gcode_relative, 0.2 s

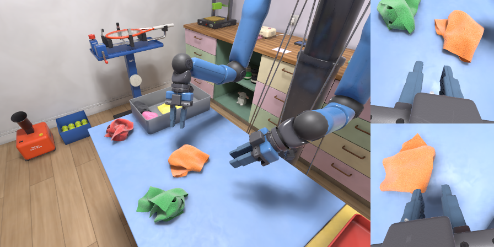R 548 -127 130, 34 31 -89, 65 -76 -1, 28. L 497 127 133, 54 -52 -66, -69 -73 0, 28. Base. Camera 850 402 607, -42 -66 -62, -83 56 -3

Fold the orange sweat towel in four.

T1 G91 G1 X10.7 Y16.8 Z-3.5 A-1.9 B2.4 C-5.9 S28.0
T2 G91 G1 X0.3 Y-0.2 Z-0.1
